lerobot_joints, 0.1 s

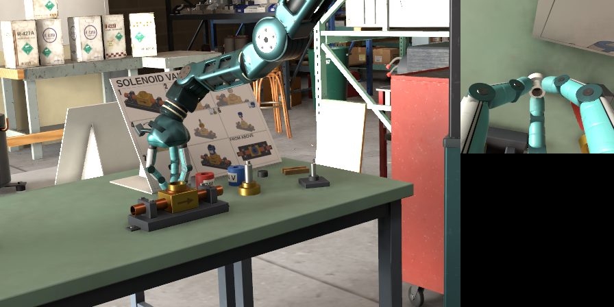R joints 15 34 42 40 -63 102, 579 -70 32, 0 -1 -100, -66 -75 1, 14, tips 0 -15 152, 13 8 153, -13 8 153. Torso joints 845. Base. Camera -307 1404 444, 44 -88 -20, -90 -44 -5
{"j1.pos": 15.1, "j2.pos": 34.3, "j3.pos": 42.5, "j4.pos": 39.9, "j5.pos": -62.9, "j6.pos": 101.9, "grip.pos": 10, "thumb_x.pos": 0.0, "thumb_y.pos": -15.4, "thumb_z.pos": 152.1, "index_x.pos": 13.2, "index_y.pos": 7.6, "index_z.pos": 152.6, "middle_x.pos": -13.4, "middle_y.pos": 7.8, "middle_z.pos": 152.5, "t1.pos": 845.0, "forward.pos": 0.0, "left.pos": 0.0, "turn_left.pos": 0.0}

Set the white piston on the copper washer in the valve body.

{"j1.pos": 15.2, "j2.pos": 31.7, "j3.pos": 52.9, "j4.pos": 38.3, "j5.pos": -69.3, "j6.pos": 106.5, "grip.pos": 0, "thumb_x.pos": 0.0, "thumb_y.pos": -9.2, "thumb_z.pos": 149.3, "index_x.pos": 4.8, "index_y.pos": 3.0, "index_z.pos": 147.8, "middle_x.pos": -5.1, "middle_y.pos": 3.1, "middle_z.pos": 147.7, "t1.pos": 845.0, "forward.pos": 0.0, "left.pos": 0.0, "turn_left.pos": 0.0}
